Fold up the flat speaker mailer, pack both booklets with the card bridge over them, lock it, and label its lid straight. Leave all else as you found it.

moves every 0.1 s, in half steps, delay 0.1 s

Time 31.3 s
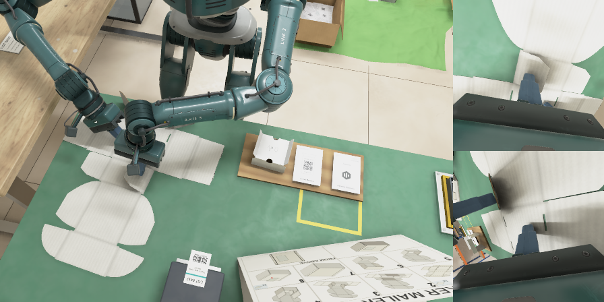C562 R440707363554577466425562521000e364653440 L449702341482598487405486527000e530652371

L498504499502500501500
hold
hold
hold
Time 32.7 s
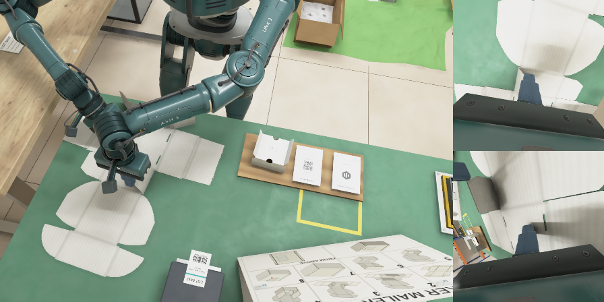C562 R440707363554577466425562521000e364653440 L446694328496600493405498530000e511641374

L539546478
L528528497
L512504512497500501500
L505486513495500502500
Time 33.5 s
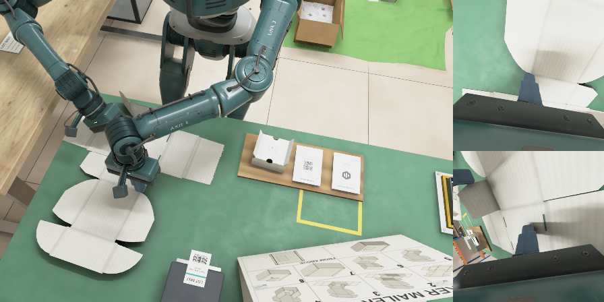C562 R440707363554577466425563521000e364653440 L452697328496599487405500530000e520644371

L509470533472500509500
L511474538473500510500
L513480543479500508500
L514486546487500505500
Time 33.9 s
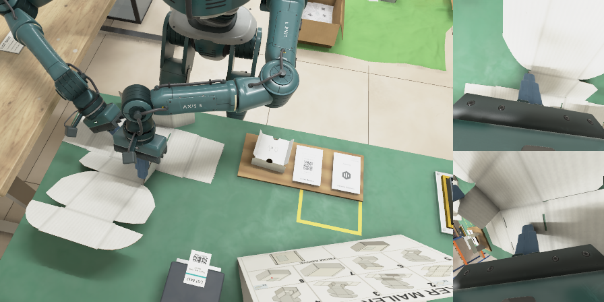C562 R440707363554577466425562521000e364653440 L455690334490594467405500530000e534644368

L513492548492500503500
L514500546494500504500
L514506542495502502500
L511510538496502500500
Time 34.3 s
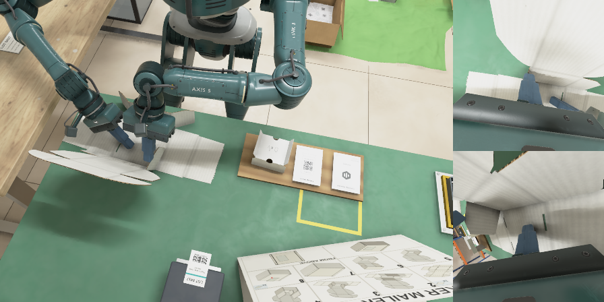C562 R440707363554577466425562521000e364653440 L458687344487590458405500530000e540645368

L508512530497500501500e506502501
hold
hold
hold
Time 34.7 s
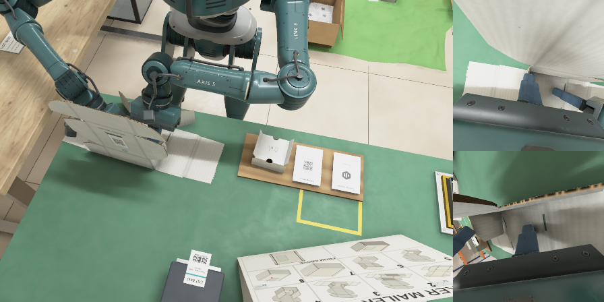C562 R440707363554577466425562521000e364653440 L460688350485588455405500530000e542645368

R488490517522514486500
R476466529543528469500
R468446531551534460500 L500504500
R467440529550536459500
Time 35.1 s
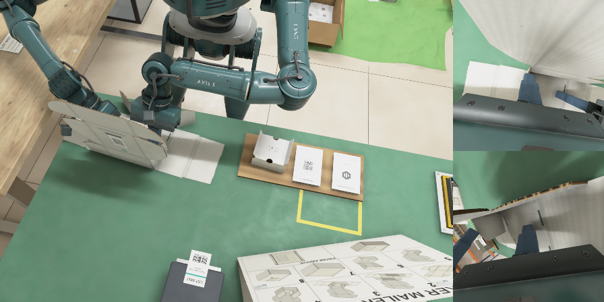C562 R438704366559576471434565538000e363652443 L460688350485588456405499530000e542645368

R461446522550536459500
R452454513550534459500
R442466502550534459500
R434472494550534459500
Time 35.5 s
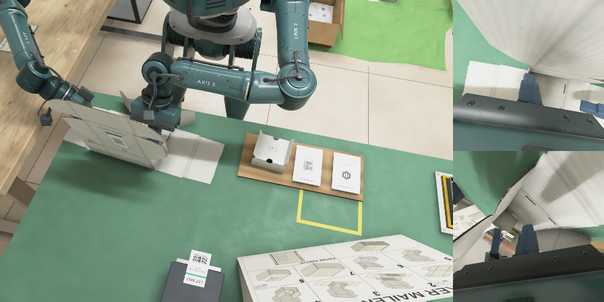C562 R430692370574565480468559574000e359649450 L460688350485588456405500530000e542645368

R434476490549534461500
R438476487549534461540
R450484470549536461540
R472496452546534462540e512514470
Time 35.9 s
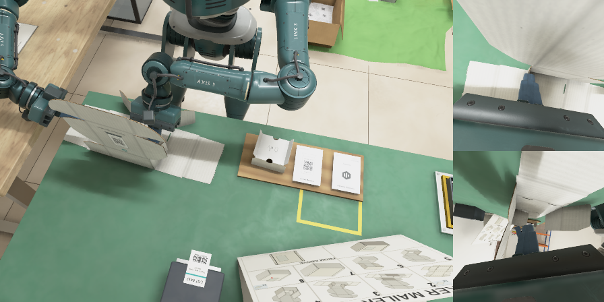C562 R416687369585548481504531595000e359649453 L460688350485588456405500530000e542645368

R520514443536526470536e519520454
R565530444522516481500
R596540454510508492500
R602542465503504497479
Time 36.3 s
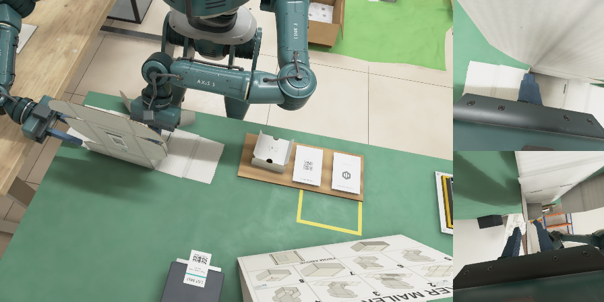C562 R418689358590535475526502597036e363653445 L460688350486588456405500530000e542645368

R568526485
R529510500499500502460
R502502505499500502467
hold
